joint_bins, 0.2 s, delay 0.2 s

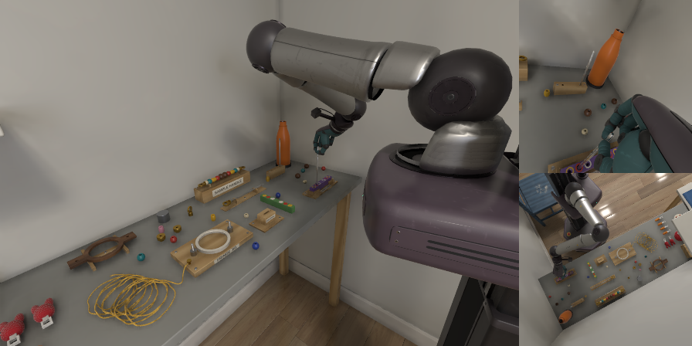R joints 12 75 -65 111 -46 -62 96, 374 -418 163, 23 5 -97, 57 -82 10, 0, tips 18 36 106, 19 52 108, 7 45 63, -10 43 56, -22 41 51. Torso joints 810. Base. Camera 132 458 468, 46 -80 -39, -88 -48 -5

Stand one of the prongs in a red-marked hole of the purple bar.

126 128 126 124 120 135 135 0 128 128 128 128 128 128 128 128 128 128 128 128 128 128 128 129 128 128 128
